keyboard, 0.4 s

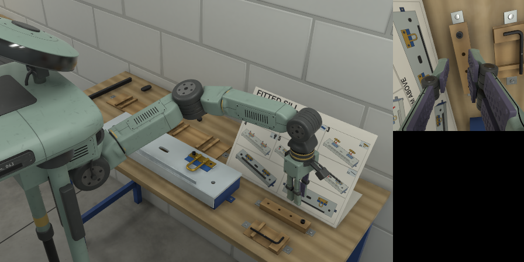R 298 856 880, 9 100 1, -79 8 -61, 25. Base. Camera 976, 0 59 81, 100 -1 0

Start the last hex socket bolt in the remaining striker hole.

> d18 f47 s16 k1 q9 j4
